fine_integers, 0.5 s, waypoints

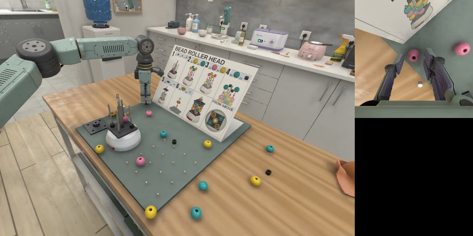R 859 41 51, 0 0 -100, -76 -65 0, 43. Base. Camera 300 -506 470, 69 44 -57, 57 -82 6
85866,4098,5120,-28488,13226,37,4335,0,0,0

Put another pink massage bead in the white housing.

85871,4117,3647,-28479,13261,15,4335,0,-1,0
